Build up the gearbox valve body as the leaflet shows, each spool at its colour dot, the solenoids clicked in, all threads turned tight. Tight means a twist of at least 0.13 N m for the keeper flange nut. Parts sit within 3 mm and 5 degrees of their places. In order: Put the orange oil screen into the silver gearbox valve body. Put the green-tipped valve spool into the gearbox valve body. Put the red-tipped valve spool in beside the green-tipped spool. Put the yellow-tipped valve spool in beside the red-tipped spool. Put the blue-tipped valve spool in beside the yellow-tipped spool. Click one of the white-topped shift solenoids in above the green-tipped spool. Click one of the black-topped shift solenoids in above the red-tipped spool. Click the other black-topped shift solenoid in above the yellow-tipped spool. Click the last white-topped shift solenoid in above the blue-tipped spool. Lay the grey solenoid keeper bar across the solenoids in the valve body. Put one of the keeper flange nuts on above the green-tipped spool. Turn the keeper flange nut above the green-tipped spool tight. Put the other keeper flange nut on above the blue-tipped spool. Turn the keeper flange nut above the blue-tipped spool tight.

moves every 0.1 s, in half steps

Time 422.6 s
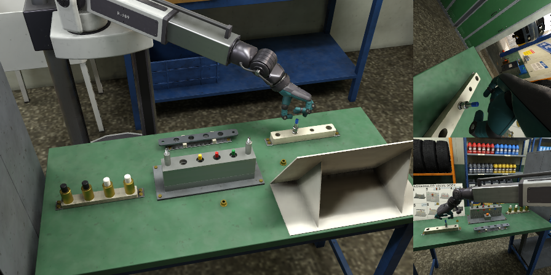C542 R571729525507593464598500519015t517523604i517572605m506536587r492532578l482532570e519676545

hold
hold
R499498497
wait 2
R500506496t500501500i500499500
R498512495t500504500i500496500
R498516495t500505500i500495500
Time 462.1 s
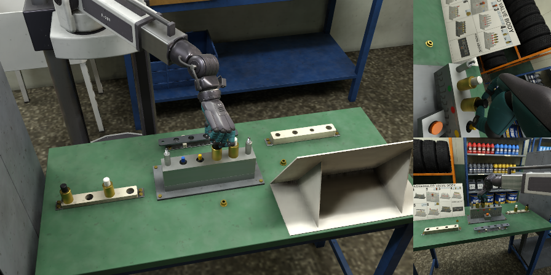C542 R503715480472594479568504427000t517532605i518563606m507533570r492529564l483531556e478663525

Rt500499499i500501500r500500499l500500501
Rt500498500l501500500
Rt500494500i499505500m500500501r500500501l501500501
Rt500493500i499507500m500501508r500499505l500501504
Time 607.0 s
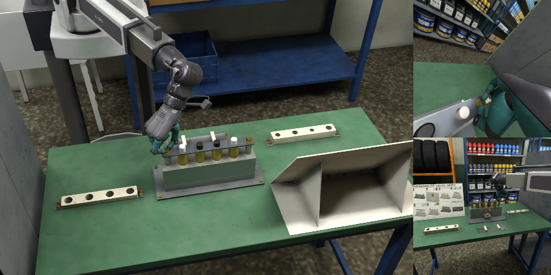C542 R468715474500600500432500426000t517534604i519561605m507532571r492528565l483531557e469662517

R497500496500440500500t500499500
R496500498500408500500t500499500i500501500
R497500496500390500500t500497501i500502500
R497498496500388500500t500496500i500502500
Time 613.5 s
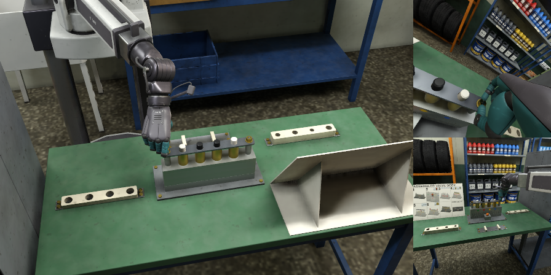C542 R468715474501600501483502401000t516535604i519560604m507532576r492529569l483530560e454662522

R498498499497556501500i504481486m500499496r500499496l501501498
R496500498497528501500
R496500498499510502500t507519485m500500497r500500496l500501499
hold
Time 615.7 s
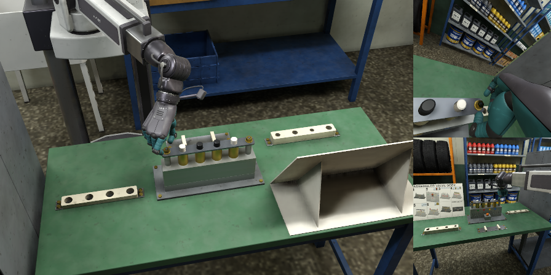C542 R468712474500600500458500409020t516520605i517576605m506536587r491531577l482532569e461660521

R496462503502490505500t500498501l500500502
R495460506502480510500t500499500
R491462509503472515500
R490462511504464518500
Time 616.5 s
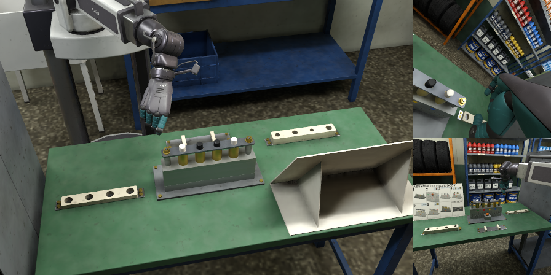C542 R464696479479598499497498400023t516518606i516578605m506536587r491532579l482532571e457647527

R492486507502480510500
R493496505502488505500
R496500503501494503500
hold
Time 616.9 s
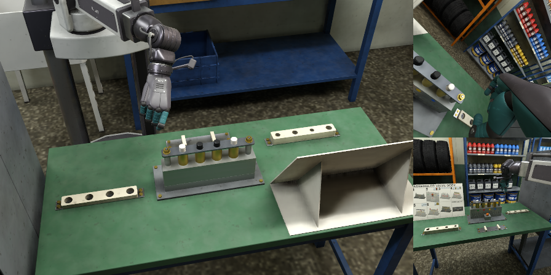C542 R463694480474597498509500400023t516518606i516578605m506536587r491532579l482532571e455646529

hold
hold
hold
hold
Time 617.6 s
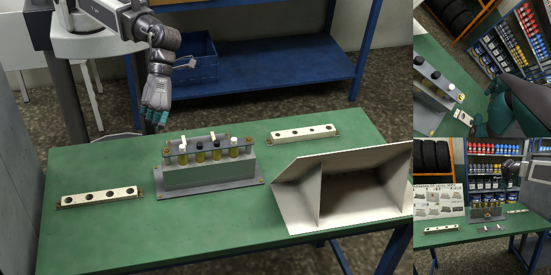C542 R463694480474597497509500400023t516518606i516578605m506536587r491532579l482532571e455646529

done
